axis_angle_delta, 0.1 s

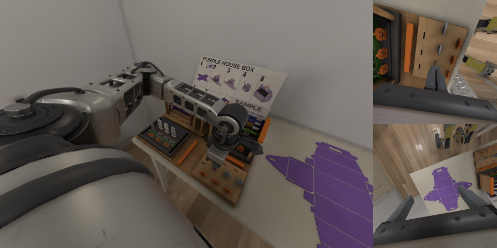R 342 -316 427, 0 0 -100, 0 100 0, 110. L 330 124 74, 0 0 -100, -99 -12 0, 2. Base. Head 43 45. Camera 99 56 483, 52 48 -71, 68 -73 0

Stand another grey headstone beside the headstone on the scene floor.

right position: 0.0 0.0 0.0
left position: -0.1 1.0 2.1; gripper: 0.0
